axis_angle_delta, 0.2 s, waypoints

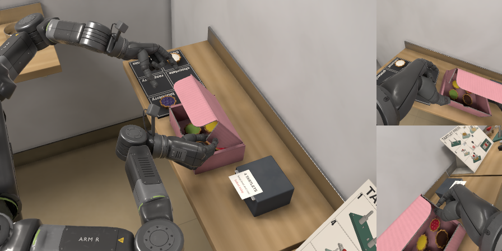R 602 -81 126, 85 38 -38, 41 -91 0, 0, tips 16 39 124, 17 53 124, 7 45 63, -10 43 56, -22 42 51. L 562 161 173, 36 -66 -65, -86 -51 4, 57, tips 15 2 124, 14 -96 125, 7 -44 74, -10 -40 66, -21 -39 60. Base. Camera 252 -736 985, 27 62 -74, 92 -39 1

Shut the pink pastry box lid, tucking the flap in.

right position: 0.1 0.1 -0.4; rotation: -0.18 0.79 0.58 0.9; gripper: 0.1; thumb: 0.0 1.7 -0.7; index: 0.2 -1.4 -0.6; middle: 0.0 0.0 0.0; ring: 0.1 -0.1 0.1; little: 0.0 0.0 0.0
left position: 1.6 -1.2 3.0; rotation: 0.47 0.50 -0.73 18.3; gripper: 5.7; thumb: 0.0 0.0 0.0; index: 0.0 0.0 0.0; middle: 0.0 0.0 0.0; ring: 0.0 -0.1 -0.2; little: 0.0 0.0 0.0
base: 0.0 0.0 0.0
